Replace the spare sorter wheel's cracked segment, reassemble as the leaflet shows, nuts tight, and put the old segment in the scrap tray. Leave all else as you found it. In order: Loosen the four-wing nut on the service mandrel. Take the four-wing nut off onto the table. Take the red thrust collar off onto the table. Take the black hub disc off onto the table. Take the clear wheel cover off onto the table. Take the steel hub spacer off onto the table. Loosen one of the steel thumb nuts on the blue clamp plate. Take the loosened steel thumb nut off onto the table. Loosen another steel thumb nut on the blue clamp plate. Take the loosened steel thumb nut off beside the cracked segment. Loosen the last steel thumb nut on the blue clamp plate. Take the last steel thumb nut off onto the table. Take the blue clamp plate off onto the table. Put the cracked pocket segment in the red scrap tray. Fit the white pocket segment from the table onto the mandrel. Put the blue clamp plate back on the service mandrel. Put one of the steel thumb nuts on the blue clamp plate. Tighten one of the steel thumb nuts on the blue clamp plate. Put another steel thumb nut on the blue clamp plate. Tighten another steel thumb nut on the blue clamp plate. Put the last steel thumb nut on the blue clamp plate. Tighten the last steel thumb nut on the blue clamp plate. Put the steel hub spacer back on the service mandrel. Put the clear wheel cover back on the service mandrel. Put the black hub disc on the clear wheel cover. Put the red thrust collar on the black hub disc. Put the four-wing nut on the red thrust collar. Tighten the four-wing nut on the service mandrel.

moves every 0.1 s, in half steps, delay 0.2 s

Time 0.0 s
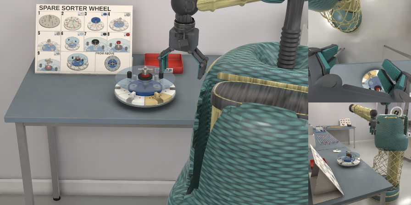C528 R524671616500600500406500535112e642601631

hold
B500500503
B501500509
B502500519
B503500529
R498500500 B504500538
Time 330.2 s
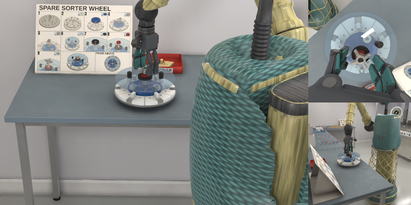C528 R494706702500600500437500578067e563563655

R500500500498420500500
R500500502500398500500e559528559
R500500500500388500500
R500500500498388500500e563540561
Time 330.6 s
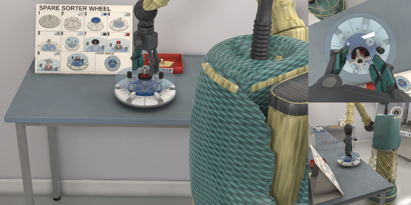C528 R493706702500600500414500551067e569566661

R500500498498386500500
R500500500498386500500e557546557
R500500500500386500500
R500500500500386500500e548550550
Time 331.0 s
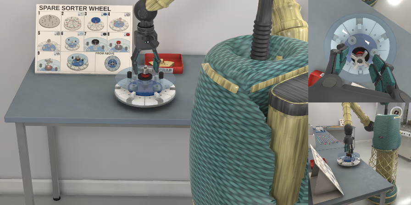C528 R493706702500600500405500469067e582574674

R500500498498388500500
R500500500498388500500e541550544
R498500500500388500500
R498502498500390500500e529546533
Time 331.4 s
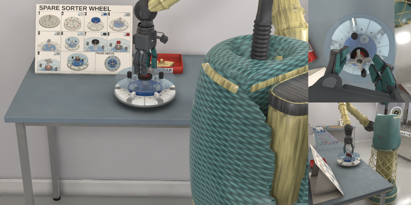C528 R493706702500600500461500408067e592584684

R498500498498392500500
R500500500498390500500e528546528
R500500500500392500500
R500500498500392500500e520540524
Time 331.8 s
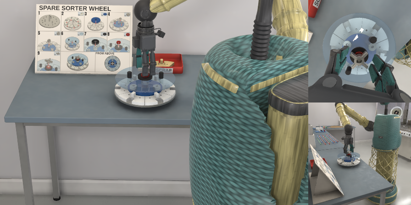C528 R493706702500600500541500409067e599594692

R498500498498392500500
R500500500498392500500e516538519
R500500500500394500500
R500500498500394500500e515534515
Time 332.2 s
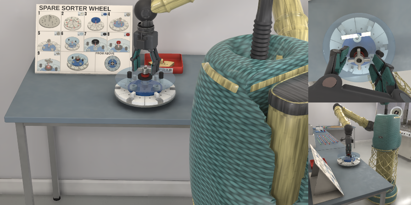C528 R493706702500600500595500468067e603602697

R498500498500404500500
R500502498498424500500
R500500500500448500460e505516506
R500498500500476500460
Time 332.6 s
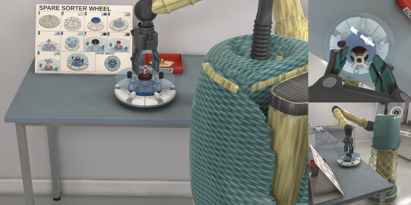C528 R493706702500600500590500543067e606609700

R498500498500494500460
R500500500500500500490
R500500500500512500490
R500500500500534500490
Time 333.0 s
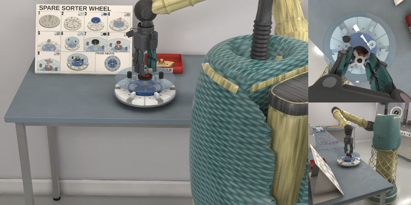C528 R493706702500600500577500563045e607611701

R502500500500560500500e495484494
R502500500500584500500
R502500500500600500500e489472487
R502500500502608500500e487470485
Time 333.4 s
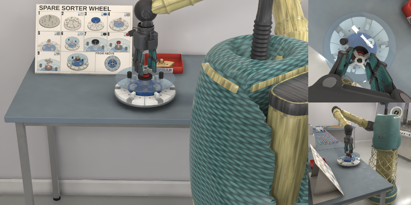C528 R493706702500600500590500543045e606609700

R502500500502610500500
R502500500502610500500e484464481
R502500500502610500500
R504500500502610498500e480460478
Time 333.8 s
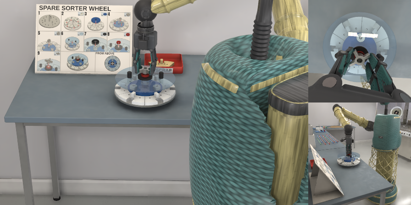C528 R493706702500600500595500468045e603603697

R504500500502612498500
R504500500502612498500e474454472
R504500500502612498500
R504500498502612498500e467452465
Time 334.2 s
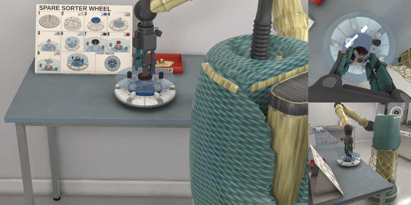C528 R493706702499600499542500409045e600595692

R504500498502614498500
R504500498502616498500e459450456
R504500498500616498500
R504500498500616498500
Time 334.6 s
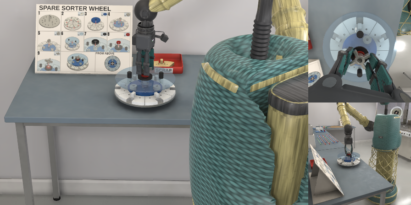C528 R493706702499600500461499408045e593585685

R504500498500616498500e442450445
R502500498500616496500e442456445
R502500498500616496500
R502500496500616498500e435462438
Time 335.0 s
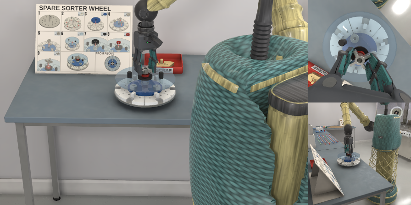C528 R493706702499600500405499469045e584575675

R502500498500614498500
R500500496500596498500
R500500496500572496500e453484458
R500500498500542496500
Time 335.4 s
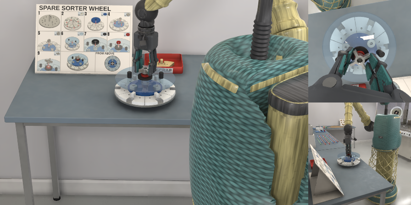C528 R493706702499600500414499551045e571566662

R500500498
hold
hold
R498500498500500498522
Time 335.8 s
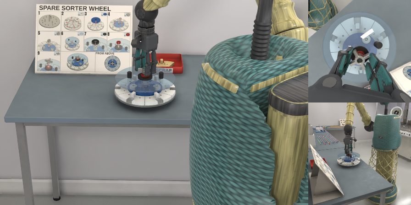C528 R493706702499600500437499577045e565564657

R500500498
hold
hold
R500500500500492498500
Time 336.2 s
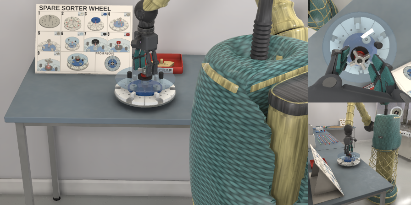C528 R493707702499600500437499577068e565564657

R500500500500470500500
R500500500498442500500
R502500500498414500500e552522552
R500500500500394500500
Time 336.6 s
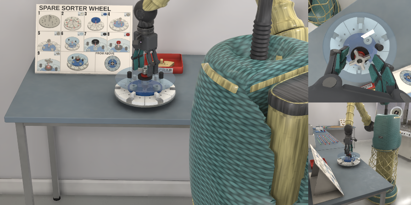C528 R493707702500600500425500567067e566565658

R500500500500386500500e563538561
R500500498498386500500
R500498500498386500500e559546559
R500500500500386500500
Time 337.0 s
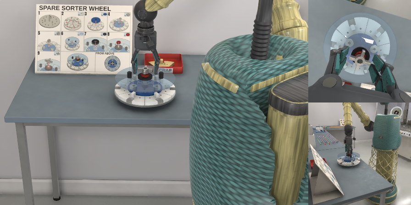C528 R493707702500600500400500495067e577571670

R500500500500388500500e548548550
R498500498498386500500
R500500500498386500500e543552544
R500502500498386500500
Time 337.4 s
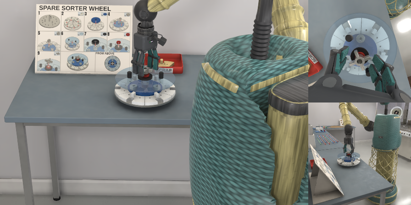C528 R493706702500600500439500421067e589580681

R500500498500390500500e533548535
R498498498500392500500
R500500498498390500500
R498500500498392500500e524542526
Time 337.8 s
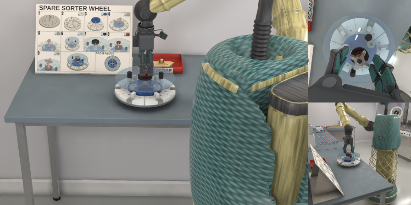C528 R493706702500600500518500402067e597591690

R498500500500392500500
R500502500500392500500e520540522
R500500498498392500500
R500500498498392500500e517534517
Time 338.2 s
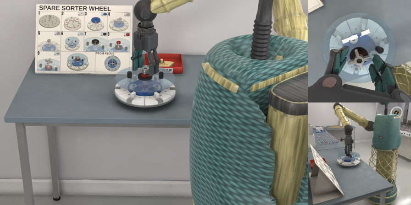C528 R493706702500600501584500446067e602600695

R500500500500394500500e515534517
R500500500500396500500
R498500498498410500500e509526511
R498500498498430500460
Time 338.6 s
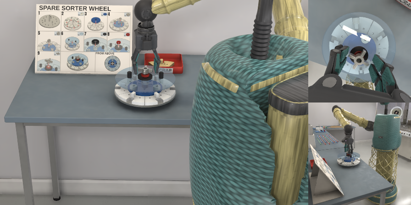C528 R493706702500600500597500523067e605607699

R500500500500458500460
R500500500500482500460
R502500500500496500490
R502500500500502500490
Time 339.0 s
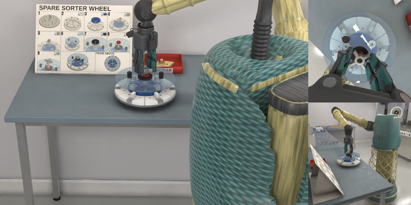C528 R493706702500600500578500563046e607611701

R502500498500520500490e500500500
R502500498500542500500
R502500500500568500500
R502500500500590500500e491476489
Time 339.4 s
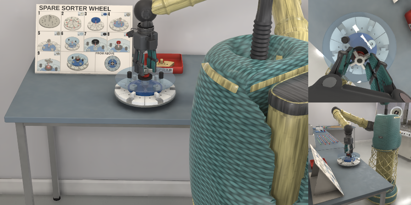C528 R493706702500600500583500556045e607611701

R502500500502604500500
R502500500502610500500e489468485
R502500500502610500500
R502500500502610498500e484462481
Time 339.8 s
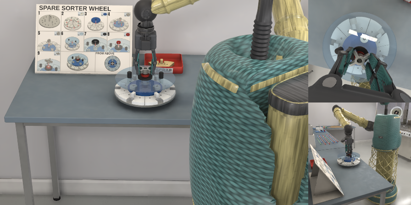C528 R493707702500600500600500492045e605606698

R502500500502612498500
R502500500502612498500e480458476
R502500500502610498500
R502500500502608498500e474458474
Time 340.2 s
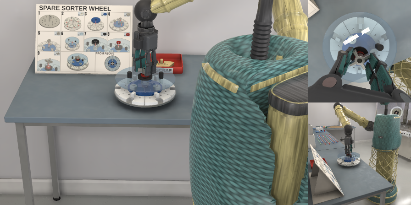C528 R493707702499600499562500422045e602599695

R504500498502610498500
R502500498502612498500e467452465
R502500498502614498500
R502500498500616498500
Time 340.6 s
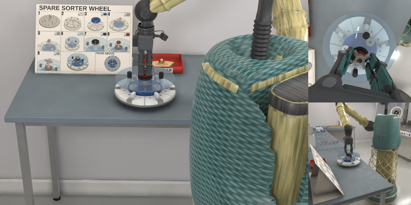C528 R493707702499600500486499401045e597590689

R502500498500616498500e454450454
R502500498500614496500
R502500498500614496500e444454447
R502500498500614496500
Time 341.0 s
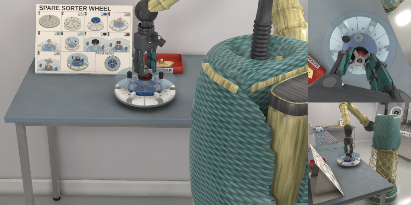C528 R493707702498600500416499446045e589580681

R502500498500616496500e437458443
R502500498500616496500
R502500498500610496500
R502500498500590496500e444476449
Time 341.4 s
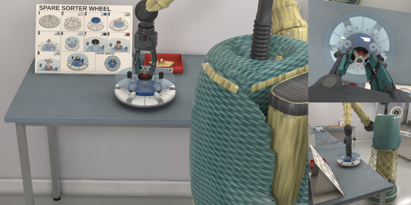C528 R493707702499600500404499528045e578571669

R502500498500564496500
R502500498500534498500
hold
hold
